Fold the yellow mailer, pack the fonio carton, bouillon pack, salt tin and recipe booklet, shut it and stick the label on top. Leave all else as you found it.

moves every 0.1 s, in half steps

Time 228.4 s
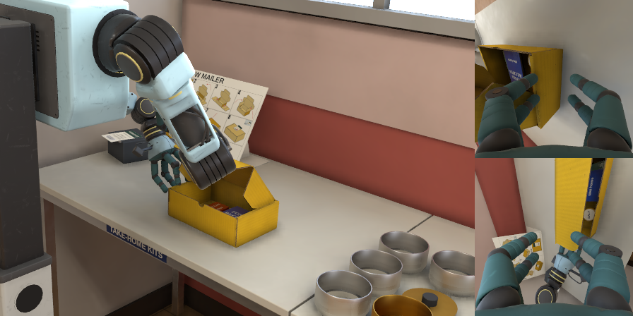C520 R475616622543576548449564443048t518468631i519532631m481532631r481467631e491610543 L467667648545580460441560554046t519531631i519469631m481469631r481531631e376592651

R508510507496500505500
R521526520487502512500 Li500511499
R530544530478502520500
R531554532476500521500
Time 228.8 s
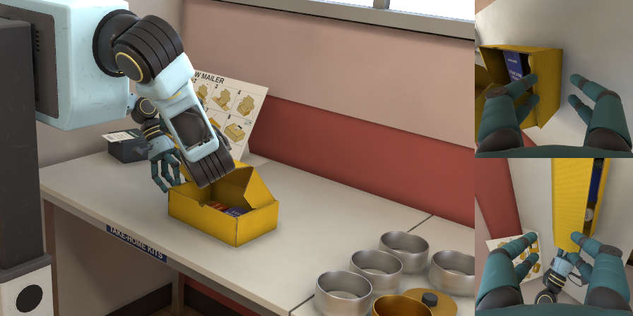C520 R477619625540581543445559440048t518468631i519532631m481532631r481467631e491610544 L467667648545580460441560554046t519531631i519469631m481469631r481531631e376592651

R525556526478500520500
R516554514483500517500
R511552506486500516500
R507550505487500514500
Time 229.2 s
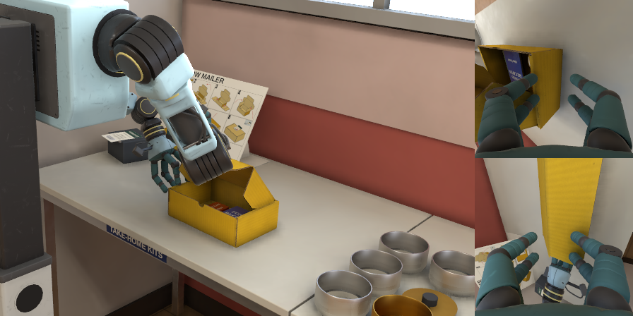C520 R480628628531589533440545434048t518468631i519532631m481532631r481467631e490609545 L467667648544580460441560554046t519531631i519469631m481469631r481531631e376592651

R508548507487500514500
R511548510487500512500
R516546514487500512500
R517546517488500511500 Lm500508500
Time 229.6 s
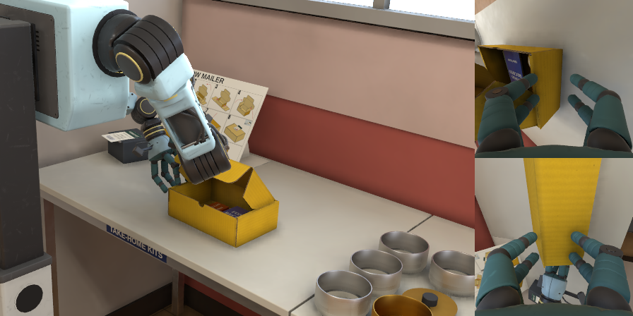C520 R481636629524594526437535431049t518468631i519533631m481532631r481467631e489609546 L467667648544580460441560554046t519531631i519469631m481469631r481531631e376592651

R517546517490500509500e492498512
R516546514494500506500e491500507
R511548510496500505500
R509550505499500502500
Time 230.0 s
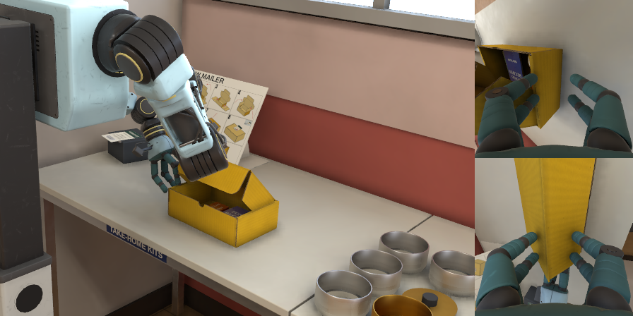C520 R483643632519596521435529429050t518468631i519534631m481533631r481467631e488609548 L467667648545580460441560554046t519531631i519468631m481469631r481531631e376592651

R503552499506500496500 Li500512499
R496552492513500486500i500498499m500498500
R490550486522500478500
R486548480528500474500i500497499 Lm500509499
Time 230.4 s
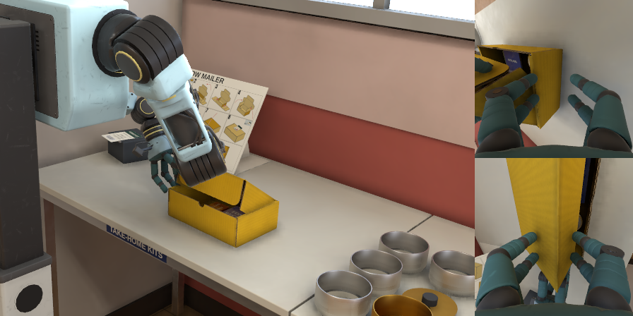C520 R483651631524594526437535431050t518468631i519534631m481534631r481467631e487611544 L467667648545580460441560554046t519531631i519468631m481468631r481531631e376592651

R481544476525498477500i500497500m500497500
R478536471512498489500i500497500
R477526469496498505500
R478518467483500517500t500504500i500496500m500496500r500505500
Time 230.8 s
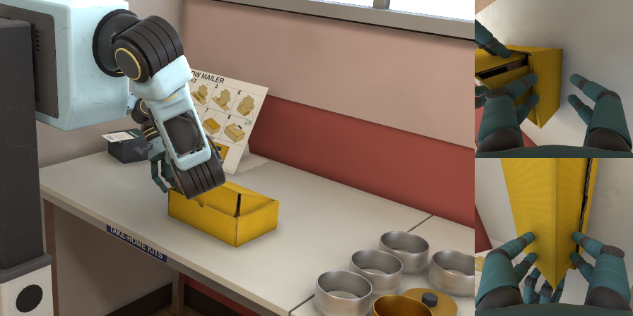C520 R480656628532588535441547435053t518465631i519534631m481534631r481464631e487614537 L467667648544580460441560554046t519531631i519468631m481469631r481531631e376592651

R480518467478500522500t500509499i500492499m500491499r500512499
R481524470478500522500t500508499i500493499r500511499
R483530477481500517500t500507499i500493499m500493499r500510498
R487530483487500512500t500507499i500493499m500493499r500509498 Li500513498
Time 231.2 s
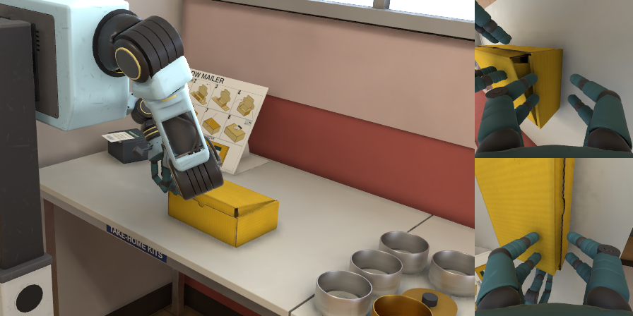C520 R477659623522594525437533430039t518471631i519527630m481526630r481471631e486614537 L467667648544580460441560554046t519531631i519468631m481469631r481531631e376592651

R491528488491500507500t500502500i500498500m500498500r500505499
R494524492t500499500i500502500m500502500r500500501
R496520494497500503500t500497500i500505501m500505501r500497501
Rt500497500i500505501m500505501r500496501
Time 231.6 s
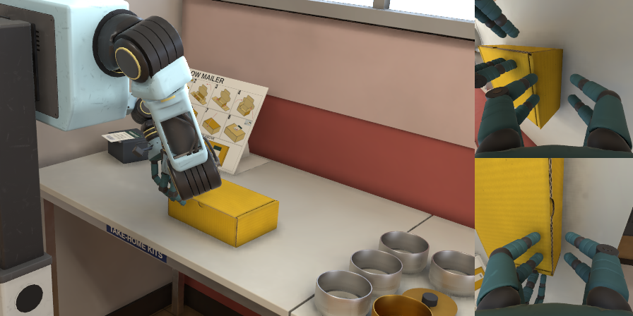C520 R475664621518596520435527429036t518473630i519525630m481525630r481474630e485615537 L467667648544580460441560554046t519531631i519469631m481469631r481531631e376592651

Rt500495501i500507501m500508501r500493501
Ri500506501r500492501
Rr500492501
Rm500502500r500493500
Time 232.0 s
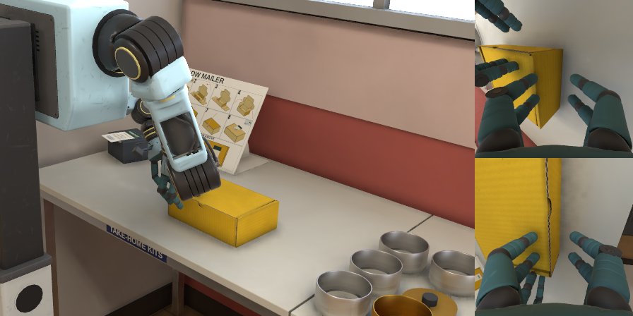C520 R475665621518596520435526429047t518469631i519531631m481532631r481467631e485615536 L467667648544580460441560554046t519531631i519469631m481469631r481531631e376592651

R502500501t500495500i500505500m500504500r500495500 L496514499t500496500i500507499m500505499r500495500
R506480500t500491500i500506500m500506500r500496500 L493494502i500505500m500504500r500496500
R513458498t500491500e504498499 L489472507507502505500t500495499i500510498m500510498r500491498
R543448492t500497500e520496492 L482450515518508504500
